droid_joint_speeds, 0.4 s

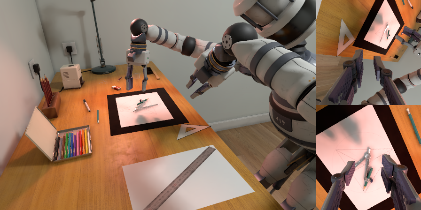R joints 132 51 104 77 93 104 -34, 524 -325 863, 15 8 -99, 86 -50 9, 50. L joints 137 39 106 113 113 63 -68, 391 -22 947, 13 -71 -69, 48 -57 67, 20. Torso joints 309. Camera 633 573 1201, -19 -88 -43, -97 24 -6

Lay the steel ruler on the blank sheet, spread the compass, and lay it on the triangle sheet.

done
